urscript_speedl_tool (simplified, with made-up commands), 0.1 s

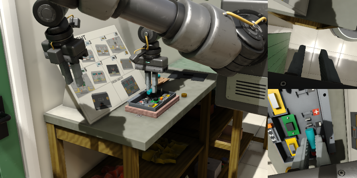R 52 437 1155, 0 100 0, -85 0 53, 13. L -171 300 873, 14 97 22, 85 0 -53, 27. Base. Camera 486, -1 35 94, 100 3 0

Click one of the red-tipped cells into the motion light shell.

right: speedl(in_tool([0.011, -0.001, 0.029, 0.00, 0.00, 0.00]), a=5)
right: rq_move(241)
left: speedl(in_tool([0.000, 0.000, 0.000, 0.00, 0.00, 0.00]), a=5)
left: rq_move(192)
set_base([0.000, 0.000, 0.00])
